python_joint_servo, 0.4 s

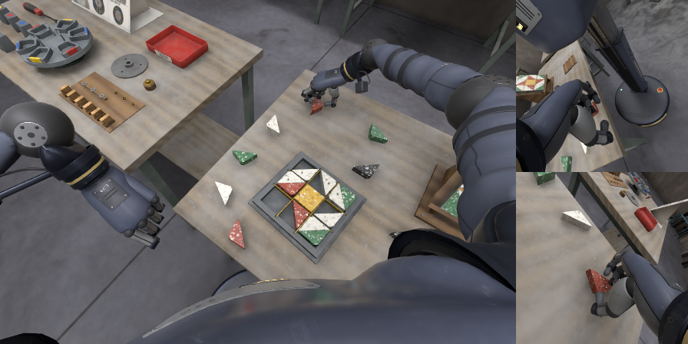R joints 66 44 -85 46 124 -55 -77, 630 -350 17, 0 0 -100, 48 87 0, 21, tips 16 22 106, 17 72 107, 6 44 74, -10 40 66, -22 39 60. L joints 73 59 -83 129 115 -79 -76, 284 163 167, 0 0 -100, 79 61 0, 22, tips 16 -21 106, 17 -73 107, 6 -44 74, -10 -40 66, -21 -39 59. Torso joints 779. Base. Camera 114 -16 612, 47 -12 -88, -24 -97 0
right.servo_j([1.154, 0.770, -1.478, 0.809, 2.167, -0.967, -1.348])
right.gripper.move(0.021)
right.move_thumb(0.016, 0.022, 0.106)
right.move_index(0.017, 0.072, 0.107)
right.move_middle(0.006, 0.044, 0.074)
right.move_ring(-0.010, 0.040, 0.066)
right.move_little(-0.022, 0.039, 0.060)
left.servo_j([1.279, 1.034, -1.448, 2.256, 1.999, -1.387, -1.328])
left.gripper.move(0.022)
left.move_thumb(0.016, -0.021, 0.106)
left.move_index(0.017, -0.073, 0.107)
left.move_middle(0.006, -0.044, 0.074)
left.move_ring(-0.010, -0.040, 0.066)
left.move_little(-0.021, -0.039, 0.059)
torso.move(0.779)
base.move(0.000, 0.000, 0.000)

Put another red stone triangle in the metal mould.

right.servo_j([1.149, 0.764, -1.475, 0.800, 2.167, -0.965, -1.355])
right.gripper.move(0.016)
right.move_thumb(0.018, 0.026, 0.107)
right.move_index(0.018, 0.067, 0.108)
right.move_little(-0.021, 0.039, 0.060)
left.move_thumb(0.017, -0.021, 0.106)
left.move_index(0.016, -0.073, 0.107)
base.move(0.000, 0.000, 0.001)
